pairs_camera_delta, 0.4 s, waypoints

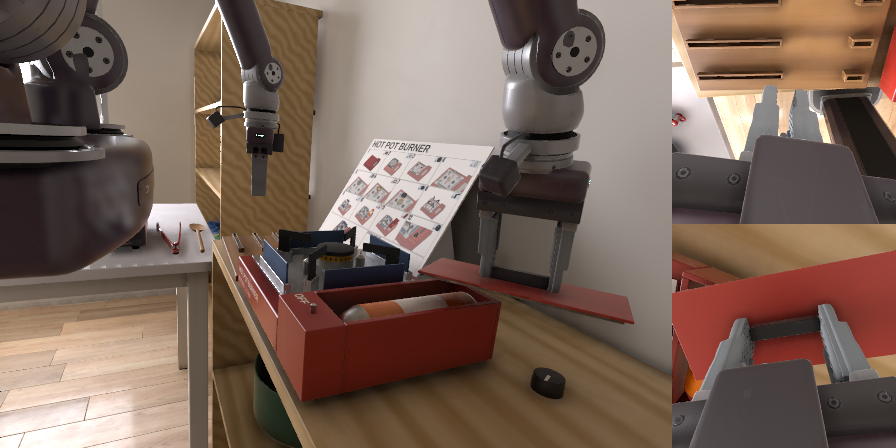R 206 51 436, 7 92 39, 83 17 -53, 59. L -158 -71 798, -7 98 21, 16 22 -96, 14. Base. Camera 262, 7 -97 -22

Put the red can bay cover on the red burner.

R: position x=-57 y=-13 z=+5 rotation rx=+2.5 ry=-25.2 rz=-4.7 grip=-10 | L: position x=+0 y=+0 z=+0 rotation rx=+0.0 ry=+0.0 rz=-0.1 | base forward=+0 left=+0 turn_left=+0.0
